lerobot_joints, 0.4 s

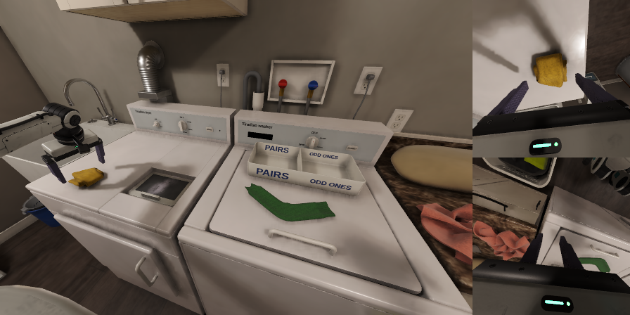R joints 145 88 -120 125 -81 91 -161, 385 -361 1075, 32 10 -94, -32 95 -1, 45. L joints 94 86 -93 63 66 -81 68, 365 793 974, 1 43 -90, -100 2 0, 125. Torso joints 374. Base. Camera 151 35 1362, 76 33 -56, 40 -92 0
{"right_j1.pos": 144.5, "right_j2.pos": 88.0, "right_j3.pos": -119.7, "right_j4.pos": 125.3, "right_j5.pos": -81.0, "right_j6.pos": 91.2, "right_j7.pos": -160.5, "right_grip.pos": 35, "left_j1.pos": 94.2, "left_j2.pos": 85.7, "left_j3.pos": -93.1, "left_j4.pos": 63.5, "left_j5.pos": 66.0, "left_j6.pos": -81.1, "left_j7.pos": 68.1, "left_grip.pos": 98, "t1.pos": 374.4, "forward.pos": 0.0, "left.pos": 0.0, "turn_left.pos": 0.0}

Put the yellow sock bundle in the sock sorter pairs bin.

{"right_j1.pos": 137.0, "right_j2.pos": 71.3, "right_j3.pos": -118.6, "right_j4.pos": 129.7, "right_j5.pos": -83.7, "right_j6.pos": 76.3, "right_j7.pos": -140.1, "right_grip.pos": 35, "left_j1.pos": 89.0, "left_j2.pos": 85.6, "left_j3.pos": -95.3, "left_j4.pos": 63.5, "left_j5.pos": 68.4, "left_j6.pos": -74.8, "left_j7.pos": 70.8, "left_grip.pos": 67, "t1.pos": 374.4, "forward.pos": 0.0, "left.pos": 0.0, "turn_left.pos": 0.0}
